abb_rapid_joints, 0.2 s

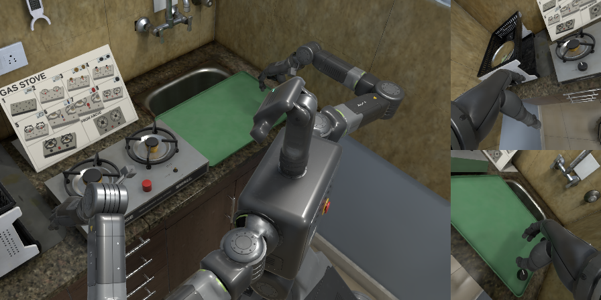R joints 102 122 -95 108 96 -58 -15, 264 -585 960, 0 1 -100, 100 -1 0, 47, tips 15 16 124, 24 78 126, 6 78 125, -10 41 66, -21 39 59. L joints 89 75 -54 127 80 -93 48, 392 308 1112, 0 0 -100, -100 0 0, 96, tips 15 12 123, 21 -106 124, 4 -106 125, -13 -107 122, -28 -104 102. Torso joints 282. Base. Camera -129 724 2039, 27 -63 -72, -89 -45 6
T_ROB_R: MoveAbsJ [101.7,121.8,-95.0,108.5,95.9,-57.9,-15.0], vmax, fine, tool0;
T_ROB_R: g_MoveTo 46.9;
T_ROB_R: Set_thumb [14.8,15.9,124.4];
T_ROB_R: Set_index [24.1,77.7,125.6];
T_ROB_R: Set_middle [6.1,77.8,125.3];
T_ROB_R: Set_ring [-10.2,40.6,66.3];
T_ROB_R: Set_little [-21.2,38.8,59.5];
T_ROB_L: MoveAbsJ [89.2,75.1,-53.9,126.7,80.3,-93.0,48.2], vmax, fine, tool0;
T_ROB_L: g_MoveTo 96.0;
T_ROB_L: Set_thumb [15.1,12.0,123.1];
T_ROB_L: Set_index [21.1,-105.7,124.2];
T_ROB_L: Set_middle [4.0,-106.2,125.3];
T_ROB_L: Set_ring [-12.5,-106.9,121.5];
T_ROB_L: Set_little [-28.1,-104.4,102.2];
Set_torso [282.0];
Set_base [0.0,0.0,0.0];

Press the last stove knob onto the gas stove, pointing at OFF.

T_ROB_R: MoveAbsJ [103.1,122.4,-95.7,99.4,99.1,-59.4,-23.9], vmax, fine, tool0;
T_ROB_R: g_MoveTo 46.8;
T_ROB_R: Set_index [23.9,78.2,125.9];
T_ROB_R: Set_middle [6.1,77.6,125.2];
T_ROB_R: Set_ring [-10.2,40.6,66.5];
T_ROB_R: Set_little [-20.9,38.8,59.4];
T_ROB_L: MoveAbsJ [89.3,75.0,-53.8,126.6,80.4,-93.2,48.2], vmax, fine, tool0;
Set_base [0.0,-0.1,0.0];
